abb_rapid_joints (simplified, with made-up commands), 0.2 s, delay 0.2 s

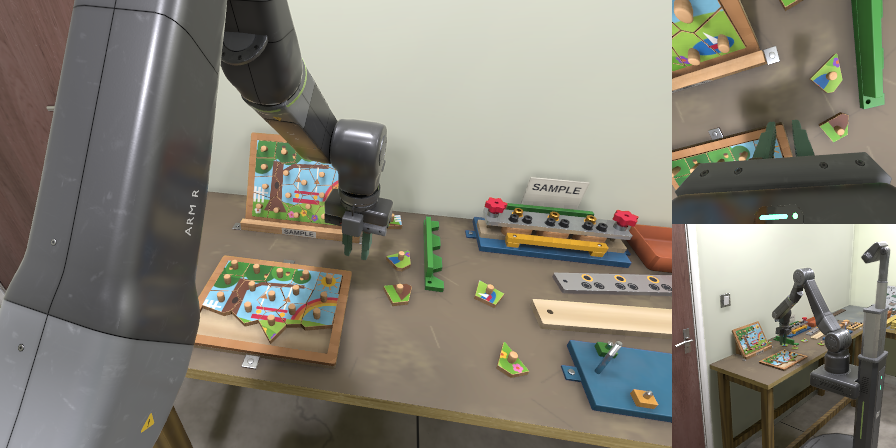R joints 9 46 86 0 43 1, 572 -146 863, 8 -1 -100, -18 -98 0, 23. Torso joints 449. Base. Camera 27 -186 1331, 79 12 -60, 16 -99 2
MoveAbsJ [8.9,46.0,86.1,0.0,42.9,1.2], v10, fine, tool0;
g_MoveTo 22.8;
Set_torso [449.4];
Set_base [0.0,0.0,0.0];

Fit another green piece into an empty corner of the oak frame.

MoveAbsJ [11.6,54.2,67.7,3.3,50.9,-19.4], v400, fine, tool0;
Set_base [-0.1,-0.2,0.0];
